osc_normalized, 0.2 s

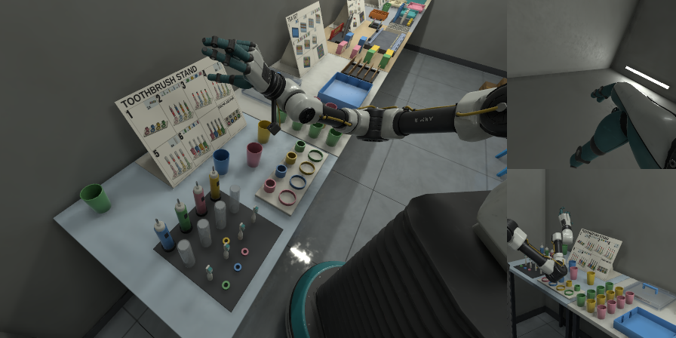R 583 -385 404, 98 -17 11, 0 58 82, 96, tips 15 -12 123, 23 106 124, 6 106 125, -10 40 66, -21 39 60. Base. Camera 566 109 643, -13 -64 -76, -99 11 8

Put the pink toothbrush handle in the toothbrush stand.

[0.142, -0.037, -0.111, -0.189, 0.191, -0.089, -1.00, 0.000, 0.000, 0.000, 0.000, 0.000, 0.000, 0.000, 0.000, 0.000, 0.000, 0.000, 0.000, 0.000, 0.000, 0.000, 0.000, 0.000, 0.000]
